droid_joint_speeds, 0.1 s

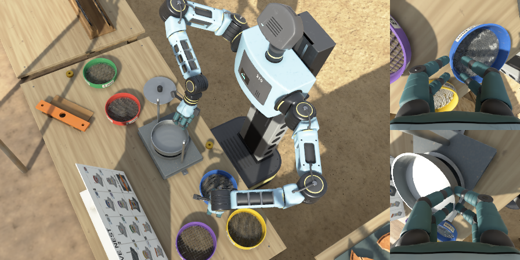R joints 117 28 -116 123 -98 59 74, 421 -27 99, 33 14 -93, -86 -37 -36, 0, tips 18 -8 130, 19 5 130, -19 5 130, -19 -8 130. L joints 89 67 -95 94 -77 88 -105, 453 328 62, -16 -18 -97, -64 -73 25, 19, tips 19 18 131, 19 -17 131, -19 -17 131, -19 17 131. Torso joints 624. Base. Camera 816 599 1458, -28 -37 -88, -87 48 8

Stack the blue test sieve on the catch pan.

[0.00, 0.00, 0.00, 0.00, 0.00, 0.00, 0.00, 1.00, 0.000, 0.000, 0.000, 0.000, 0.000, 0.000, 0.000, 0.000, 0.000, 0.000, 0.000, 0.000, 0.00, 0.00, 0.00, 0.00, 0.00, 0.00, 0.00, 0.83, 0.000, 0.000, 0.000, 0.000, 0.000, 0.000, 0.000, 0.000, 0.000, 0.000, 0.000, 0.000, 0.000, 0.000, 0.000, 0.00]
